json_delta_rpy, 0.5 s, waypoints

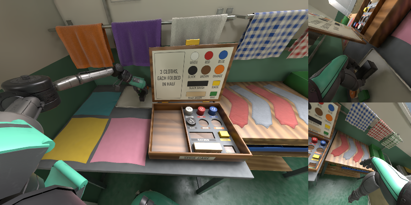R 404 -377 339, 0 0 -100, 100 0 0, 96, tips 15 -12 123, 21 106 124, 4 106 125, -13 107 122, -28 104 102. L 600 373 69, 31 6 -95, -30 95 -4, 14, tips 15 -28 124, 15 -69 125, 6 -44 63, -10 -42 57, -22 -42 52. Base. Head 26 35. Camera 138 38 492, 65 36 -67, 43 -90 -6

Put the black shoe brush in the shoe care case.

{"right": {"position": {"x": -0.2, "y": -0.1, "z": 0.1}}, "left": {"position": {"x": -88.9, "y": -18.5, "z": 33.8}, "rotation": {"roll": 0.0, "pitch": 0.2, "yaw": -5.2}, "grip": 0.00, "thumb": {"thumb_x": 2.1, "thumb_y": -20.6, "thumb_z": -7.2}, "index": {"index_x": 3.4, "index_y": 21.5, "index_z": -6.9}, "middle": {"middle_x": 0.0, "middle_y": -0.1, "middle_z": -0.1}, "ring": {"ring_x": 0.1, "ring_y": -1.9, "ring_z": -0.9}, "little": {"little_x": 0.4, "little_y": -0.1, "little_z": -0.2}}, "base": {"forward": -0.1, "left": 0.0, "turn_left": 0.0}}
